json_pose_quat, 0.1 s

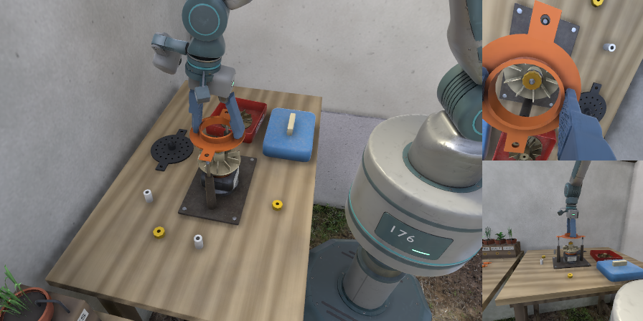R 281 -495 188, 4 -14 -99, 31 -94 14, 79. Base. Camera 711 -124 620, -61 -38 -69, -52 85 0
{"arm": {"position": [0.281, -0.495, 0.188], "rotation": [0.071, 0.984, 0.160, 0.011], "gripper": 0.079}, "base": [0.000, 0.000, 0.000]}

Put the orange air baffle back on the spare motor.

{"arm": {"position": [0.280, -0.495, 0.171], "gripper": 0.069}}
